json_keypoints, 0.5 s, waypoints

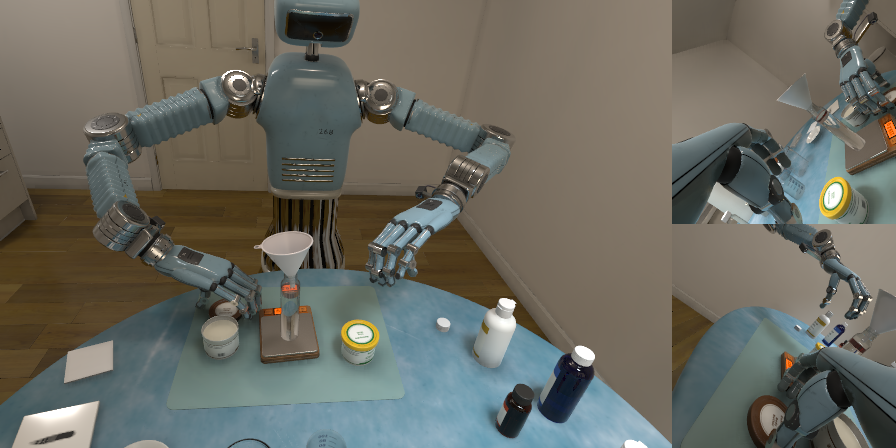R 530 -181 24, 0 3 -100, 15 99 3, 87, tips 16 37 127, 25 141 128, 7 141 127, -11 142 123, -28 144 107. L 601 139 158, 34 -9 -94, -53 80 -27, 84, tips 17 -39 127, 25 -139 127, 6 -139 127, -11 -140 122, -28 -142 106. Camera 1140 -59 572, -86 13 -50, 10 99 7
{"right": {"points": [530.2, -184.3, 144.3, 522.3, -233.8, 22.8, 538.0, -127.7, 26.0], "thumb": [16.1, 37.1, 127.0], "index": [24.9, 140.7, 127.6], "middle": [6.5, 140.9, 127.3], "ring": [-11.4, 141.7, 122.5], "little": [-27.5, 144.2, 106.5]}, "left": {"points": [560.6, 149.2, 270.3, 573.6, 180.4, 144.0, 629.0, 96.8, 171.9], "thumb": [16.5, -38.8, 127.2], "index": [25.3, -139.3, 127.4], "middle": [6.5, -139.3, 127.0], "ring": [-11.3, -140.0, 122.5], "little": [-27.9, -142.4, 106.1]}}

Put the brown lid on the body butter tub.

{"right": {"points": [529.8, -184.0, 133.9, 522.4, -233.3, 12.3, 538.2, -127.5, 15.6], "thumb": [16.2, 37.1, 127.4], "index": [24.8, 140.9, 127.6], "middle": [6.5, 141.1, 127.3], "ring": [-11.4, 141.6, 122.6], "little": [-27.1, 144.8, 106.4]}, "left": {"points": [560.6, 149.1, 270.3, 573.7, 180.1, 144.0, 628.9, 96.7, 171.9], "thumb": [16.5, -38.1, 127.3], "index": [25.3, -139.1, 127.5], "middle": [6.4, -139.7, 126.9], "ring": [-11.2, -139.6, 122.4], "little": [-27.7, -142.1, 106.0]}}
